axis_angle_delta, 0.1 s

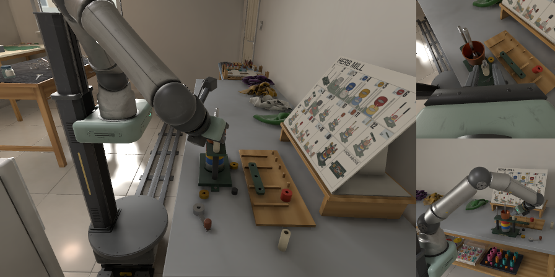R 430 -349 956, 38 66 -64, 87 -50 0, 30. Base. Camera 398 -891 1240, 2 88 -47, 100 -1 3

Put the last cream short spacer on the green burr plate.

position: 0.0 0.0 3.0
